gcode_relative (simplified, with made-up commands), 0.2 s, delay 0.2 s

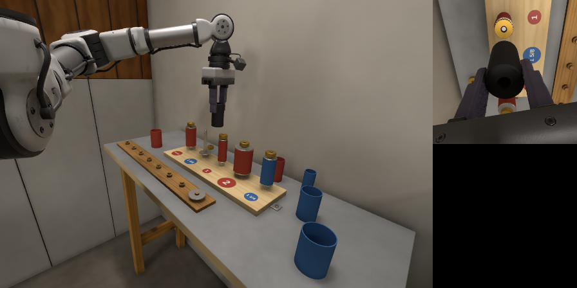R 727 -88 211, 0 0 -100, -97 22 0, 37. Base. Camera 137 -335 327, 86 36 -35, 40 -92 4

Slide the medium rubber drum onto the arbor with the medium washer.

G91 G1 X5.8 Y13.0 Z-7.6 A-0.1 B-0.1 C-1.9 S32.3
